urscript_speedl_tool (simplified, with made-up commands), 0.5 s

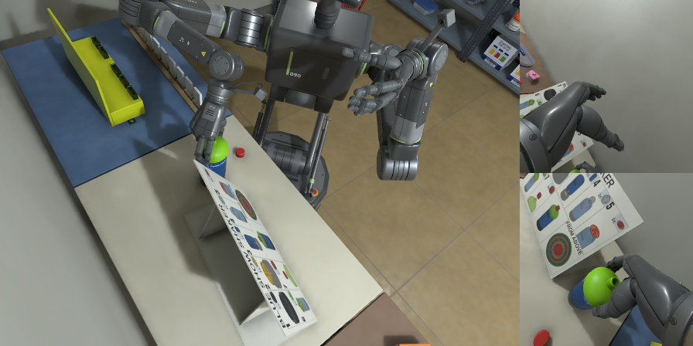R -40 783 577, 0 100 -1, -39 -1 -92, 80, tips 14 0 124, 24 95 125, 6 95 125, -10 42 56, -22 42 51. L 221 426 505, -100 -9 -4, -4 2 100, 96, tips 15 12 123, 21 -106 124, 4 -106 125, -13 -107 122, -28 -104 102. Base. Camera 1723, 10 84 54, 99 -11 0

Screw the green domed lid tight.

right: speedl(in_tool([0.003, 0.000, 0.011, 0.00, 0.00, 1.94]), a=5)
right: rq_move(83)
right: set_thumb([0.000, 0.000, 0.000])
right: set_index([0.000, 0.000, 0.000])
right: set_middle([0.000, 0.000, 0.000])
right: set_ring([0.000, 0.000, 0.000])
right: set_little([0.000, 0.000, 0.000])
left: speedl(in_tool([0.000, -0.001, -0.002, 0.00, 0.00, 0.00]), a=5)
left: rq_move(0)
left: set_thumb([0.000, 0.000, 0.000])
left: set_index([0.000, 0.000, 0.000])
left: set_middle([0.000, 0.000, 0.000])
left: set_ring([0.000, 0.000, 0.000])
left: set_little([0.000, 0.000, 0.000])
set_base([0.000, 0.000, 0.000])
